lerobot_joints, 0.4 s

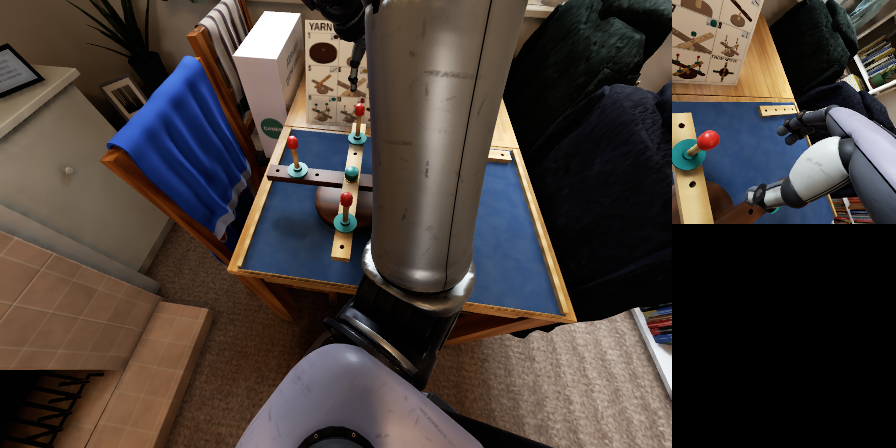R joints 165 11 -37 93 -39 -66 94, 353 -497 311, 0 0 -100, -45 -89 0, 60, tips 13 3 105, 20 75 106, 5 76 106, -8 34 56. Torso joints 676. Base. Head -52 59. Camera 92 -55 593, 32 -40 -86, -78 -62 0
{"j1.pos": 164.9, "j2.pos": 10.5, "j3.pos": -36.9, "j4.pos": 92.6, "j5.pos": -39.1, "j6.pos": -66.3, "j7.pos": 94.0, "grip.pos": 74, "thumb_x.pos": 12.6, "thumb_y.pos": 2.9, "thumb_z.pos": 104.6, "index_x.pos": 20.1, "index_y.pos": 75.3, "index_z.pos": 105.6, "middle_x.pos": 4.9, "middle_y.pos": 75.5, "middle_z.pos": 105.5, "ring_x.pos": -8.2, "ring_y.pos": 33.7, "ring_z.pos": 55.6, "t1.pos": 676.3, "forward.pos": 0.0, "left.pos": 0.0, "turn_left.pos": 0.0, "pan.pos": -51.7, "tilt.pos": 59.2}

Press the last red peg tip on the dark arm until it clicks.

{"done": true}
